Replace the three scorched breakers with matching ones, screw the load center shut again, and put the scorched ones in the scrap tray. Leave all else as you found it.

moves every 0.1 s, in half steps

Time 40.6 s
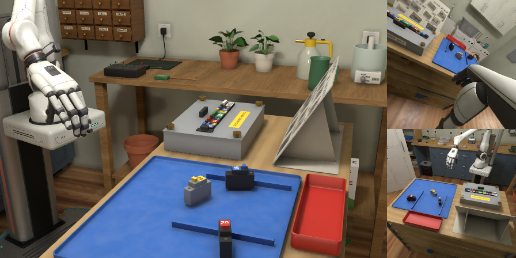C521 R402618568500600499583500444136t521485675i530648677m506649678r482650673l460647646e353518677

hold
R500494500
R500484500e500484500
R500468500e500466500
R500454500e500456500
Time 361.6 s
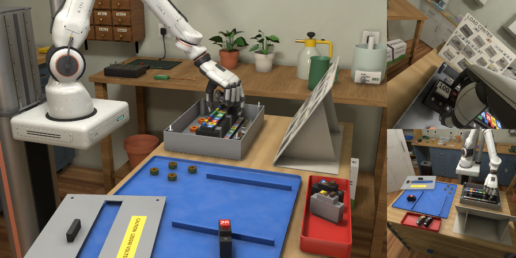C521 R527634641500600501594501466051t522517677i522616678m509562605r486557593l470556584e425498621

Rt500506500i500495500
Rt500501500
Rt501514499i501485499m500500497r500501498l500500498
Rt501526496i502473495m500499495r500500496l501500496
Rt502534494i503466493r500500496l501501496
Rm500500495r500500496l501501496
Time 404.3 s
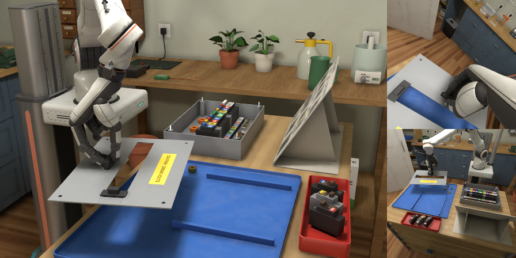C521 R447613497533594493406533512010t522552675i533583677m508584677r485561580l469560572e426511596

R539494593503506497500
R541494591
R539492590502504499500
R541494591503504497500
R539494590503504497500
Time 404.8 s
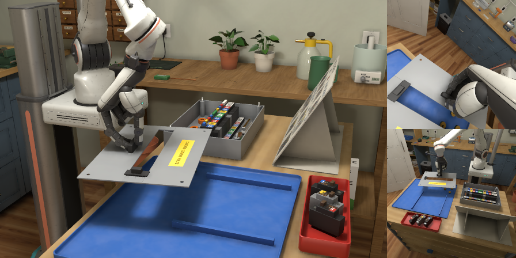C521 R460614524532594492407533517010t522552675i533583677m508584677r485561580l469560572e426502611

R542494590503504497500
R542494590503504497500i497480492
R542494590503504497500
R541494591502504499500
R541494589500504497500
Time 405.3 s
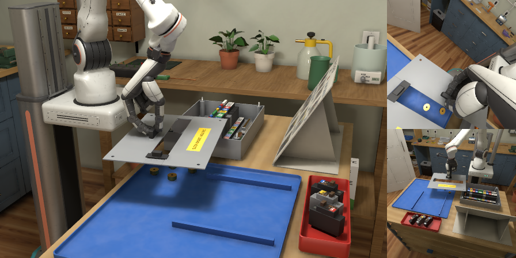C521 R470614546531594490408533521010t522552675i533583677m508584677r485561580l469560572e426497624

R541494589502504496500
R541494589503504497500
R540494587503504497500
R541494589
R541494589502504496500
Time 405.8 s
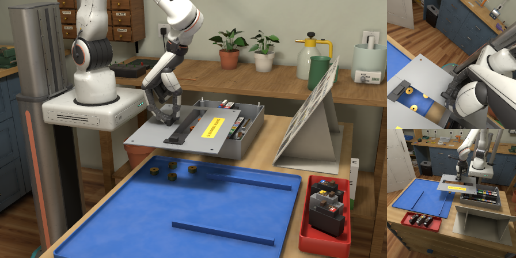C521 R483614572531595489409533525010t522552675i533583677m508584677r485561580l469560572e425494634

R542494590502504496500
R541494589502504496500
R541494589502504496500
R541494589503504497500
R541496589
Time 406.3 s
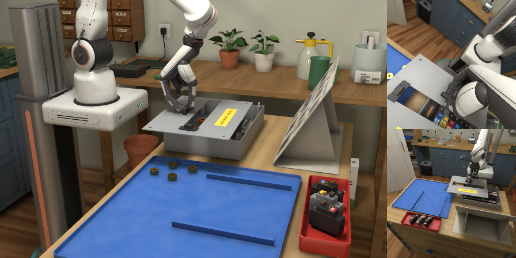C521 R494614596530595488410532529010t522552675i533583677m508584677r485561580l469560572e425494640

R542496587502502496500
R540494584502504496500
R533494569
R523494549502502496500
R512494527
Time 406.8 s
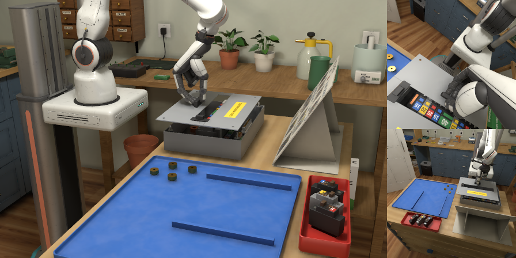C521 R503614615530595487411533532010t522552675i533583677m508584677r485561580l469560572e427494643

hold
hold
R500494497
hold
B500507501
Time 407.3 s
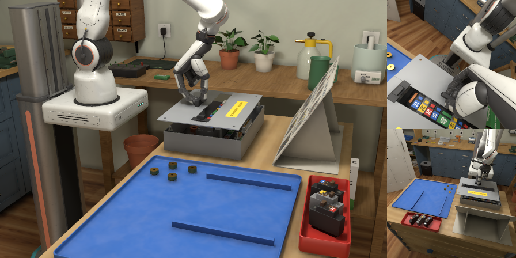C521 R504614615530594488411533532010t522552675i533583677m508584677r485561580l469560572e428494643

B500518501
B501526502
B501522502
hold
hold
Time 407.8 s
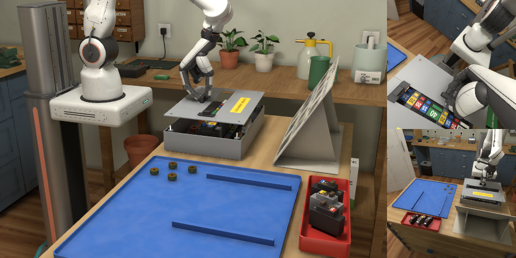C521 R507614625530594488411533531010t522552675i533583677m508584677r485561580l469560572e431494652

hold
hold
hold
hold
hold
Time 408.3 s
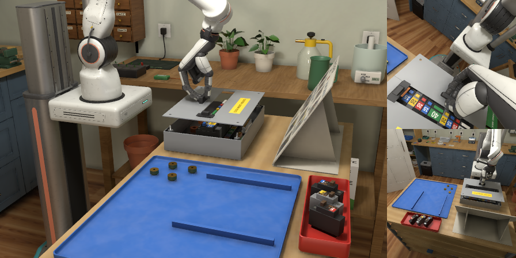C521 R507614624531594488411533531010t522552675i533583677m508584677r485561580l469560572e431494651

R496504498
R496514498
R496510498
R497500500
hold
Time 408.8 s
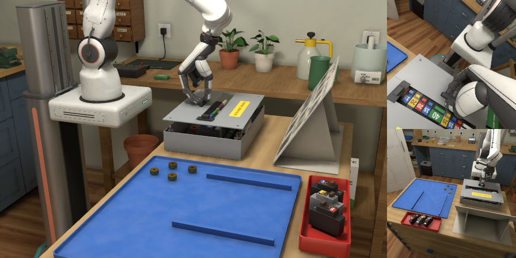C521 R507617624531594488411533532010t522552675i533583677m508584677r485561580l469560572e432494651

hold
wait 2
R496496498
R495496497
hold
hold
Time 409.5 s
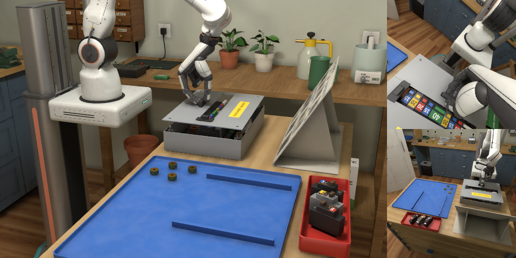C521 R507617623531594488411533531010t522552675i533583677m508584677r485561580l469560572e432494651

hold
R499502498499502496500
R502510499499504496500
R500514500
R497512500
R496508498t504538482i497479491m500483492
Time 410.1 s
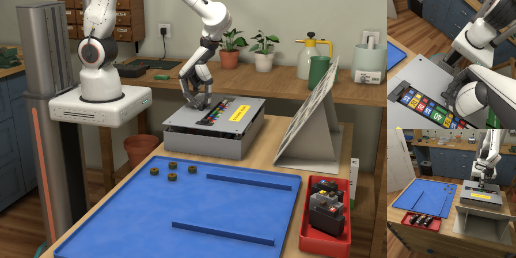C521 R507621623531594487412533533010t522552675i533583677m508584677r485561580l469560572e434495650

R497506497
hold
R500498500
hold
R500500503
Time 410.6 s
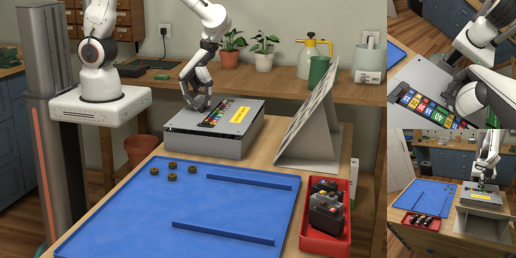C521 R507622623531594488412534533010t522552675i534582677m510584677r485561580l469560572e435495650

R498500504
R497500505
R494502502
R493502501
R493504498
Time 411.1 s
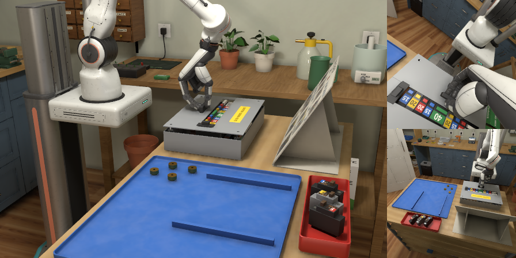C521 R507622624532594488412534533010t522552675i534582676m510584677r485561580l469560572e434495650

hold
R496504495
R496506495
R497510497
R499512498
R499514498
R499514498t504539482m498485494
Rt505540482i496484494m498483492
R499514498
R499514498
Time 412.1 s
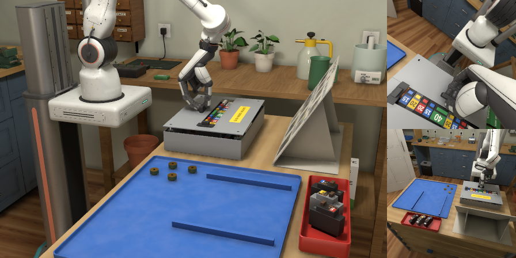C521 R507623623531594487412534533010t521551675i533581676m509583676r485561580l469560572e435495650

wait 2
R499508498
R499502498
R499494498
R499486498
R499480498
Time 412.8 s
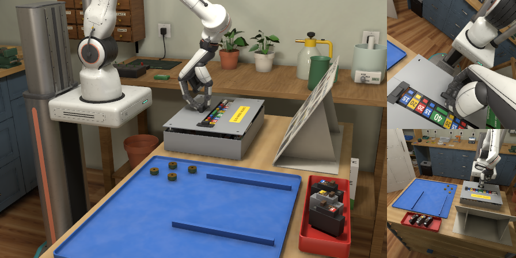C521 R507622623531594488412533533010t522552675i533582677m509584677r485561580l469560572e434495650

R499476498
R497474500
R497476500
R498482501
R497490500
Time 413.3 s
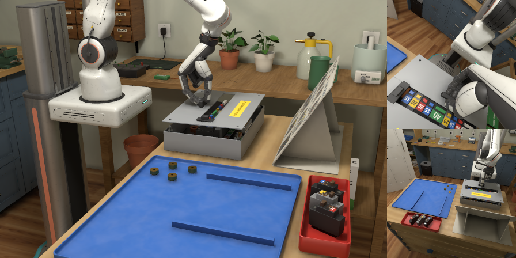C521 R507617623531594488412534533010t522552675i533582677m509584676r485561580l469560572e432494651

R497492500t505538482i497482493m498482491
R497494500
hold
hold
R498504501
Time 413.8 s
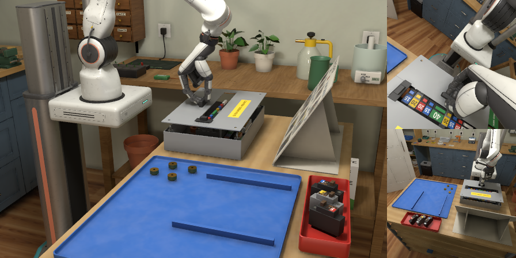C521 R507617623531594488412533533010t521552675i532583677m507583676r485561580l469560572e432494651

R500512503497502500500
R500516503
R500514500499500498500
R499510498
R500506500
